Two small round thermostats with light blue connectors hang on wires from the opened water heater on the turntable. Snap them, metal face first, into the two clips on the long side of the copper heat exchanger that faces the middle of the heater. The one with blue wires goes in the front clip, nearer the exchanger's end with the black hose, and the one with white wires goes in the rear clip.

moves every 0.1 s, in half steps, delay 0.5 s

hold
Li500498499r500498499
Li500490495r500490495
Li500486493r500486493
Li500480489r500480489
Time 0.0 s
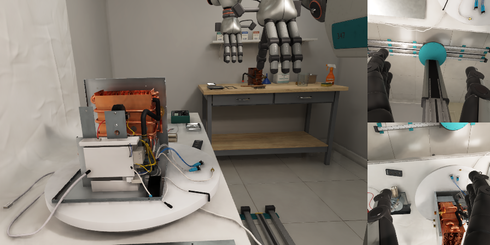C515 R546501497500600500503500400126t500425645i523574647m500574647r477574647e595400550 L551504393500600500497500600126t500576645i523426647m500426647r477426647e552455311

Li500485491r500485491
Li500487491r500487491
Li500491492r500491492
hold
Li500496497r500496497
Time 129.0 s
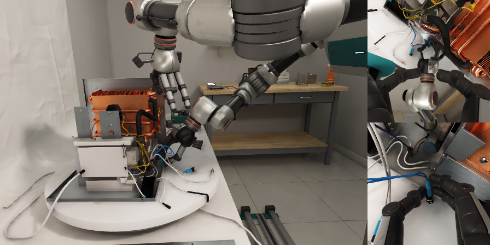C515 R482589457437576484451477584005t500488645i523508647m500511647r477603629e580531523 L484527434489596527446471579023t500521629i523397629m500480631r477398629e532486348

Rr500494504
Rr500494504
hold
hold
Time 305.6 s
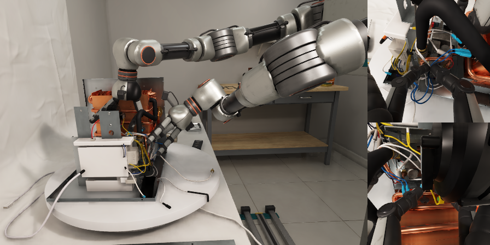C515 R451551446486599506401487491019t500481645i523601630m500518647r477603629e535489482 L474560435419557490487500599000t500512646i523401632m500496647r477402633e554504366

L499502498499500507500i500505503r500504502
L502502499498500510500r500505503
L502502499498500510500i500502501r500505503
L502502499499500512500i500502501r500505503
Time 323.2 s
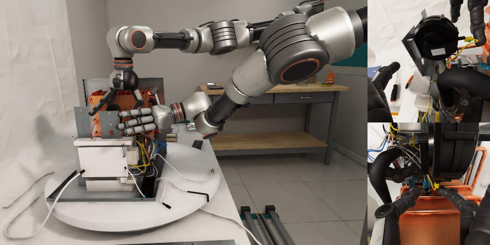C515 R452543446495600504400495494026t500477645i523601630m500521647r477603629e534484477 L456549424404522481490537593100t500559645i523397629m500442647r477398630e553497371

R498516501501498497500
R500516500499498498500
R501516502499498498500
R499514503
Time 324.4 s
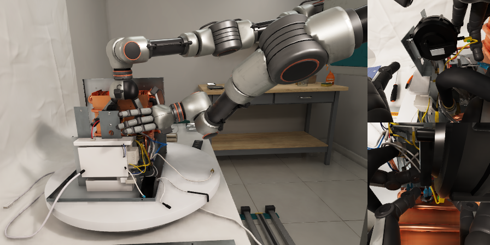C515 R453551446499600503400499491026t500477645i523601630m500521647r477603629e536485466 L456549424404522481490537593100t500559645i523397629m500442647r477398630e553497371

hold
hold
hold
Rt500504500i500501499m500497500
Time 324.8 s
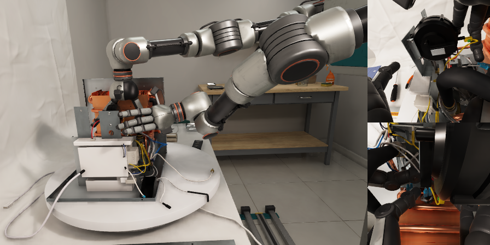C515 R452552447499600504400499491026t500477645i523601630m500521647r477603629e536485466 L456549424404522481490537593100t500559645i523397629m500442647r477398630e553497371

Rt500506500m500495500
Rm500495500
Rt500506500m500495500
Rt500506500m500495500
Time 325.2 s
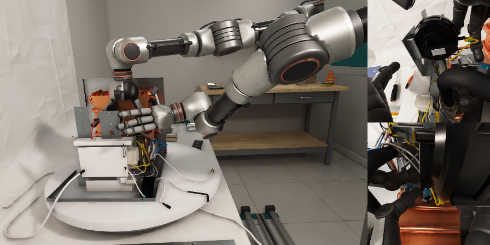C515 R453552446499600504400499491026t500477645i523601630m500521647r477603629e536485466 L456549424404522481490537593100t500559645i523397629m500442647r477398630e553497371

Rt500506500m500495500
Rt500502499m500497499
Rt500504498i500499501m500492497r500497503
Ri500497503r500495505
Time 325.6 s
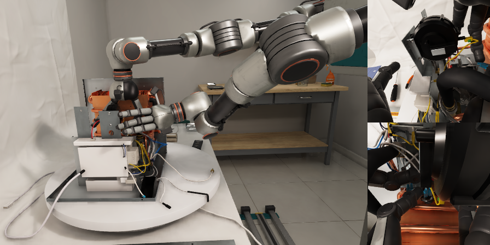C515 R453552446499600504400499491018t500481645i523601631m500517647r477603629e536485466 L456549424404522481490537593100t500559645i523397629m500442647r477398630e553497371

Rt500506498i500495504m500491497r500493506
Ri500495504
hold
Rt500506498i500496503r500498501
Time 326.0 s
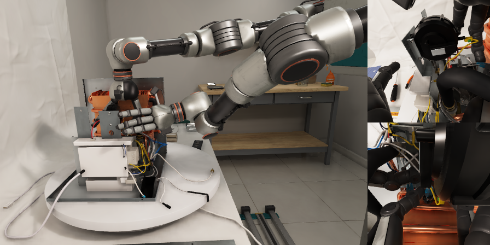C515 R453552446499600504400499491013t500485646i523601631m500516648r477603629e536485466 L456549424404522481490537593100t500559645i523397629m500442647r477398630e553497371

L502500499
R496496497504500503500 L507500501501500497500
R496492495504498505500 L510500502
R496488495507498505500i500498501r500503498 L512498501501500497500
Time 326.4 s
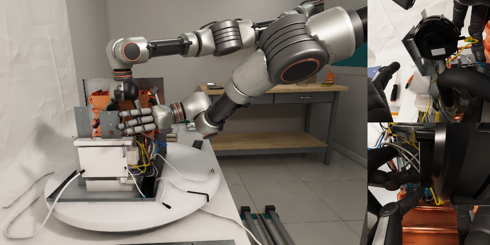C515 R453552446499600504400499491012t500485645i523596635m500514647r477596635e536485466 L456549424404522481490537593100t500559645i523397629m500442647r477398630e553497371

R495488498507498505500 L512498503501500497500
R495488498507498505500 L512500503501500497500
R496488500509498505500i500497502 L514500502500500496500
R495488498509496505500 L519498502502498495500
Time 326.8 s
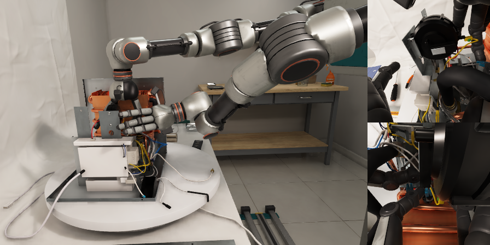C515 R452551446498600505400499491012t500485645i523593637m500514647r477590639e536485465 L457549424405523481490536593100t500559645i523397629m500442647r477398630e552497371

R495488498510496506500 L523496502505498496500
R496488500512496505500 L526494503505498496500
R496488502511498504500 L526494503504498494500
R496488502512498503500 L526494503504496494500
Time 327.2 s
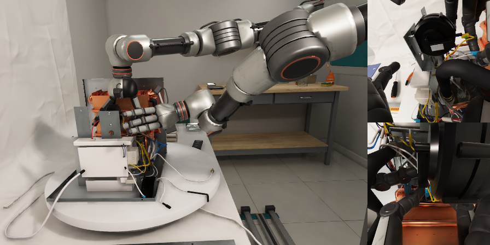C515 R451549446494599510401495489012t500485645i523591638m500514647r477592638e536485468 L460549425405525481491536593100t500559645i523397629m500442647r477398630e552496369

R499492503512498503500 L526494503505496496500
R500496504510500502500 L530494503506498499500
R498500510510502502500 L536494505509498500500
R499502507507500501500 L538496506512498501500
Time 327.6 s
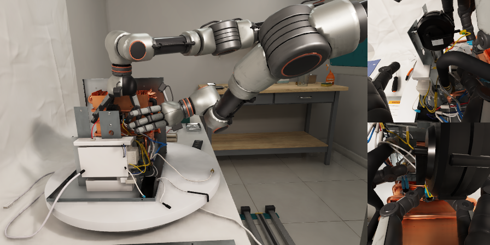C515 R450546446490598517401492486012t500485645i523588640m500514647r477593637e536484467 L465548425406529481491534594100t500559645i523397629m500442647r477398630e551494366

R501502506504500500500 L539496503512496501500
L538496504512496501500
L537496507512498501500
L532494511519498502500
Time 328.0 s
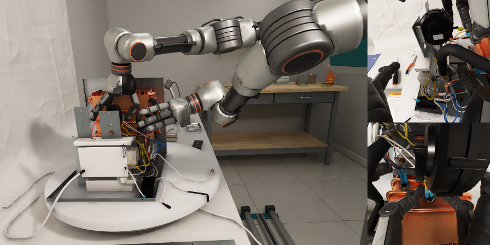C515 R450544446488596525402491484012t500485645i523588640m500514647r477593637e536484464 L471547425408533480491531595100t500559645i523397629m500442647r477398630e550493364

L526494516523500502500
L523494520526500503500
L523494520526500503500
L520494519527500505500
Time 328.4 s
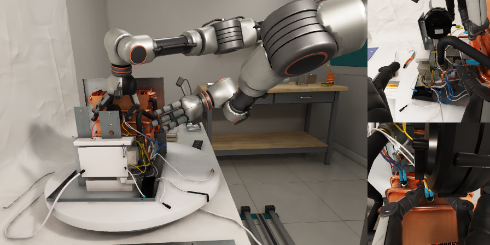C515 R450544448487595529402492484012t500485645i523588640m500514647r477593637e536484463 L479546426408534481489523597100t500559645i523397629m500442647r477398630e550494361

L520496519527500505500
L519496520526500503500
L517496521526502503500
L515500522526502503500
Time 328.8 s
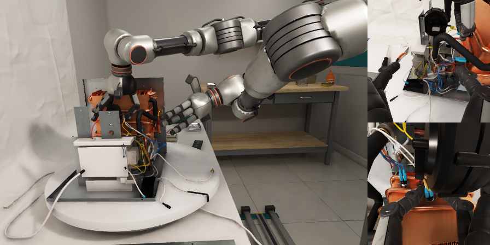C515 R450544448487595529402492484012t500485645i523588640m500514647r477593637e536484463 L486544430407535487488505599100t500559645i523397629m500442647r477398630e550496358

L514502520527500505500
L511500519527500505500
L508502521526502503500
L506504522526502503500
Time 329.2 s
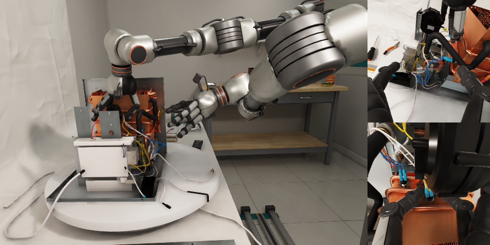C515 R450544448487595529402492484012t500484645i523588640m500514647r477593637e536484463 L491543434406535494488484598100t500559645i523397629m500442647r477398630e551499357

L505506520526500503500
L502508519527500505500
L501508520527502505500
L499510521526502503500
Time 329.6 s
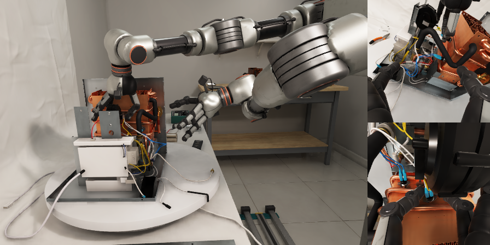C515 R450544448487595529402492484012t500484645i523588640m500514647r477593637e536484463 L494543439405533501489464593100t500559645i523397629m500442647r477398630e553503356

L497510521526502503500
L494512521527502505500
L494510521527500505500
L494512521526500503500
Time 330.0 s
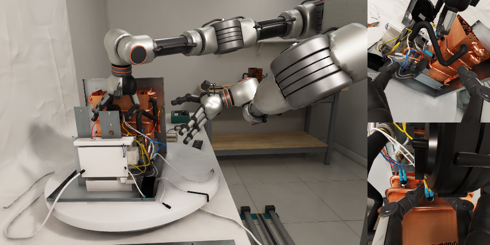C515 R450544448487595529402492484012t500484645i523588640m500514647r477593637e536484463 L495544444405529508490446584100t500559645i523397629m500442647r477398630e555508357

L494510519523502502500
L496508511514502502500
hold
hold
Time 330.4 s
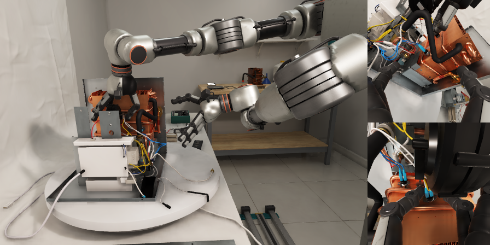C515 R450544448487595529402492484012t500484645i523588640m500514647r477593637e536484463 L494546448404524514493430571100t500559645i523397629m500442647r477398630e557513358

hold
R499502503
R498502505498500501500e497498521
R500504504496500500500e494498529
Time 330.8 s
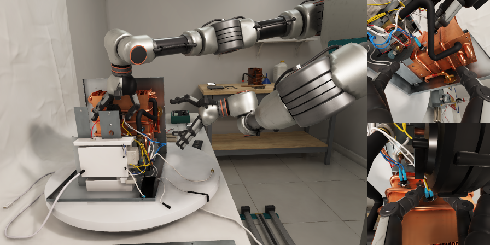C515 R450544448487595529402492484012t500484645i523588640m500514647r477593637e536484463 L493548452404520518494419559100t500559645i523397629m500442647r477398630e560516361

R501506506495500498500
R500504504496500500500
R499504503494500501500
R498504501494500501500
